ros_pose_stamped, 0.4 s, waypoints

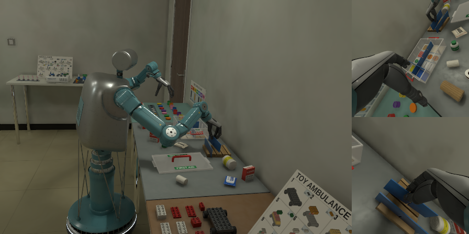R 619 -329 865, 0 0 -100, 98 -21 0, 0, tips 15 40 125, 22 53 126, 4 55 125. L 475 159 1018, 0 0 -100, -82 57 -1, 96, tips 15 12 123, 21 -106 124, 4 -106 125. Base. Camera -259 -1683 1482, 40 87 -30, 92 -40 7
right_pose: {position: {x: 0.6191, y: -0.3287, z: 0.8653}, orientation: {x: -0.779, y: -0.627, z: -0.003, w: 0.000}}
right_gripper: {position: 0.0000}
right_thumb: {thumb_x: 0.0152, thumb_y: 0.0403, thumb_z: 0.1246}
right_index: {index_x: 0.0216, index_y: 0.0532, index_z: 0.1257}
right_middle: {middle_x: 0.0042, middle_y: 0.0549, middle_z: 0.1252}
left_pose: {position: {x: 0.4751, y: 0.1590, z: 1.0179}, orientation: {x: -0.461, y: 0.887, z: -0.003, w: 0.000}}
left_gripper: {position: 0.0960}
left_thumb: {thumb_x: 0.0152, thumb_y: 0.0120, thumb_z: 0.1231}
left_index: {index_x: 0.0212, index_y: -0.1057, index_z: 0.1242}
left_middle: {middle_x: 0.0041, middle_y: -0.1062, middle_z: 0.1253}
base: {forward: 0.0000, left: 0.0000, turn_left: 0.000}

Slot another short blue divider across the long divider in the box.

right_pose: {position: {x: 0.6152, y: -0.2656, z: 0.9054}, orientation: {x: -0.659, y: -0.752, z: 0.000, w: 0.002}}
right_gripper: {position: 0.0002}
right_thumb: {thumb_x: 0.0163, thumb_y: 0.0513, thumb_z: 0.1210}
right_index: {index_x: 0.0210, index_y: 0.0465, index_z: 0.1235}
right_middle: {middle_x: 0.0043, middle_y: 0.0526, middle_z: 0.1243}
left_pose: {position: {x: 0.4751, y: 0.1591, z: 1.0178}, orientation: {x: -0.461, y: 0.887, z: -0.003, w: 0.000}}
